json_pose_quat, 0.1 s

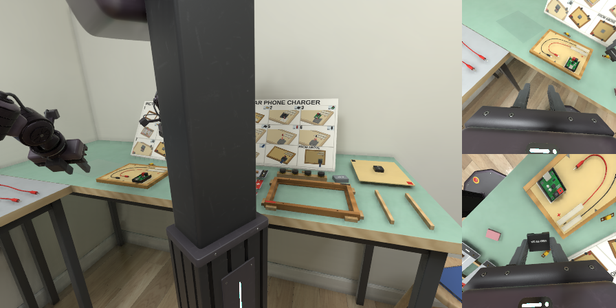R 357 -136 89, 7 0 -100, 100 -5 7, 43. L 347 163 127, 59 -35 -72, -50 -86 0, 36. Base. Camera -423 214 356, 74 -60 -31, -64 -77 -4
{"right": {"position": [0.357, -0.136, 0.089], "rotation": [0.028, 0.724, 0.689, 0.025], "gripper": 0.043}, "left": {"position": [0.347, 0.163, 0.127], "rotation": [0.099, 0.897, -0.242, 0.358], "gripper": 0.036}, "base": [0.000, 0.000, 0.000]}

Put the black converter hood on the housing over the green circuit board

{"right": {"position": [0.369, -0.080, 0.084], "rotation": [0.032, 0.634, 0.773, 0.010], "gripper": 0.033}}
